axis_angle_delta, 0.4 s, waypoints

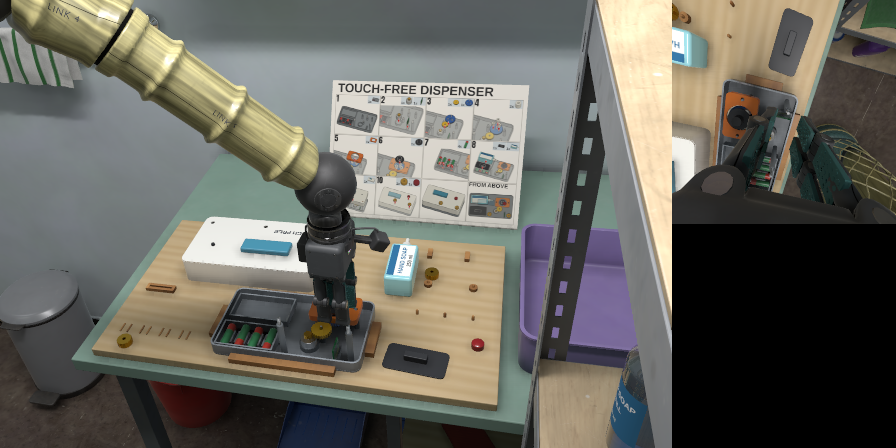R 498 -634 149, 0 1 -100, -97 22 0, 29. Base. Camera -253 -736 866, 80 10 -59, 6 -99 -8

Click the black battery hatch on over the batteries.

position: -0.1 -10.4 -3.2; rotation: -0.17 -0.06 -0.98 1.9
base: 0.0 0.0 0.0
